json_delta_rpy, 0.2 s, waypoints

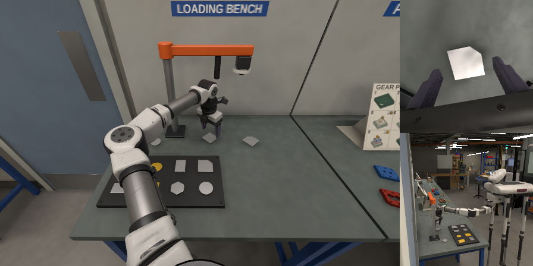R 870 -52 920, 12 -11 -99, -71 -71 -1, 78. Base. Head 0 39. Camera 256 0 1399, 78 0 -63, 0 -100 0

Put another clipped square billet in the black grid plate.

{"arm": {"position": {"x": 1.0, "y": -1.0, "z": 0.1}, "rotation": {"roll": 0.1, "pitch": -0.2, "yaw": -0.1}}, "base": {"forward": 0.7, "left": 0.4, "turn_left": 0.0}, "head": {"pan": 0.1, "tilt": -0.1}}
